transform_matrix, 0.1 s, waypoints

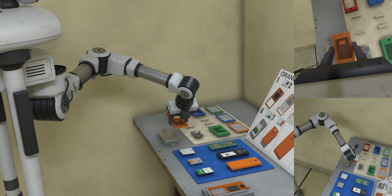R 780 69 73, 19 58 -79, 95 -31 0, 55. Base. Camera -154 -1206 703, 50 81 -32, 83 -55 -7
matrix: 0.242 0.951 0.191 0.780 0.753 -0.308 0.581 0.069 0.612 0.003 -0.791 0.073; gripper: 0.055
base: 0.000 0.000 0.000

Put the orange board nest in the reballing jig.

matrix: 0.247 0.951 0.184 0.742 0.758 -0.308 0.574 0.051 0.603 -0.002 -0.798 0.062; gripper: 0.045
